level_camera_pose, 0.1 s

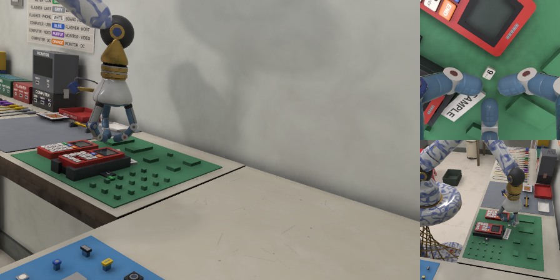R -213 236 807, -1 100 -1, 50 1 87, 18, tips 0 -17 133, 15 9 133, -15 8 133. Base. Camera 1122, 3 24 97, 99 -13 0
R447559452499600499550501587018t500500500i500500500m500500500 B500500500

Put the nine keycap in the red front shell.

R447561452499600499550501587018
